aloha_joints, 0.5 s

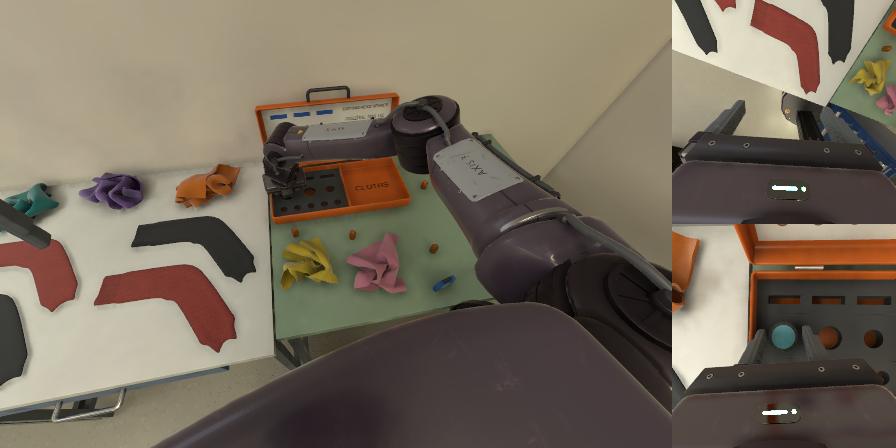R joints 84 18 -109 62 -51 -21 -37, 691 -134 45, 50 -9 -86, -17 -99 0, 52. L joints 164 40 -147 110 -78 47 -42, 428 282 376, 0 -1 -100, 2 -100 1, 110. Torso joints 739. Base. Head -26 54. Camera 122 -30 640, 52 -25 -82, -43 -90 0
[2.867, 0.698, -2.560, 1.912, -1.358, 0.825, -0.729, 1.00, 1.463, 0.316, -1.907, 1.085, -0.886, -0.360, -0.646, 0.47, 0.739, 0.000, 0.000, 0.000, -0.449, 0.949]

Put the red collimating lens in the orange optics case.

[2.864, 0.701, -2.559, 1.916, -1.355, 0.820, -0.723, 1.00, 1.581, 0.498, -1.866, 1.344, -1.026, -0.384, -0.544, 0.47, 0.742, 0.000, 0.000, 0.001, -0.449, 0.949]
